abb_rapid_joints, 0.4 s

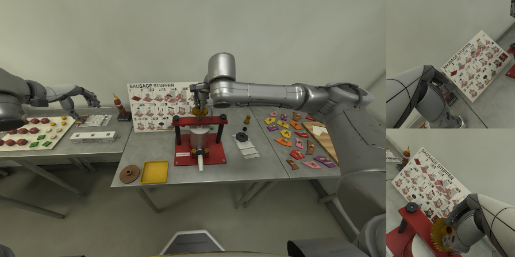R joints 74 49 -63 125 52 -85 75, 613 -61 277, 1 0 -100, 97 25 1, 21, tips 15 31 134, 26 68 136, 6 68 135, -11 46 60. L joints 50 106 -54 135 63 -38 51, 558 379 314, 17 -5 -98, -95 26 -17, 60, tips 12 -13 134, 25 -89 135, 7 -89 136, -11 -90 132. Torso joints 798. Base. Head -3 46. Camera 136 -3 637, 69 -4 -72, -5 -100 0
T_ROB_R: MoveAbsJ [73.5,49.4,-63.4,125.5,52.1,-85.0,75.3], vmax, fine, tool0;
T_ROB_R: g_MoveTo 21.2;
T_ROB_R: Set_thumb [15.3,30.6,134.3];
T_ROB_R: Set_index [25.6,67.7,135.6];
T_ROB_R: Set_middle [6.3,68.3,135.2];
T_ROB_R: Set_ring [-10.7,46.3,60.2];
T_ROB_L: MoveAbsJ [50.1,105.6,-53.8,135.2,62.9,-38.3,50.7], vmax, fine, tool0;
T_ROB_L: g_MoveTo 60.3;
T_ROB_L: Set_thumb [12.3,-12.5,134.2];
T_ROB_L: Set_index [25.2,-89.2,135.3];
T_ROB_L: Set_middle [6.6,-88.8,135.7];
T_ROB_L: Set_ring [-11.3,-89.7,131.8];
Set_torso [797.6];
Set_base [0.0,0.0,0.0];
Set_head [-3.1,46.0];

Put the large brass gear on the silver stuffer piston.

T_ROB_R: MoveAbsJ [73.3,49.3,-63.6,125.4,51.7,-84.8,75.3], vmax, fine, tool0;
T_ROB_R: g_MoveTo 6.1;
T_ROB_R: Set_thumb [14.3,50.7,128.3];
T_ROB_R: Set_index [23.6,57.3,132.6];
T_ROB_R: Set_middle [6.6,58.0,131.0];
T_ROB_R: Set_ring [-10.7,46.0,60.4];
T_ROB_L: MoveAbsJ [50.1,105.6,-53.9,135.2,62.8,-38.3,50.7], vmax, fine, tool0;
T_ROB_L: Set_thumb [12.3,-11.8,134.2];
T_ROB_L: Set_middle [6.6,-89.5,135.5];
T_ROB_L: Set_ring [-11.2,-89.9,131.9];
Set_base [0.0,-0.1,0.0];
